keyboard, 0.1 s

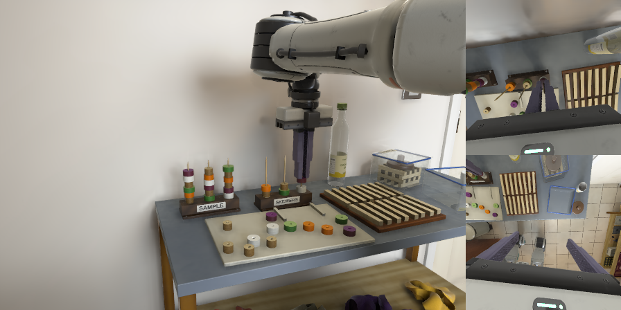R 521 42 648, 0 100 0, 99 0 14, 128. L 171 264 796, 1 100 1, 95 -1 32, 8. Base. Camera 343, 0 26 96, 100 1 0

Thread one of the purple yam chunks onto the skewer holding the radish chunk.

L> f5 s1
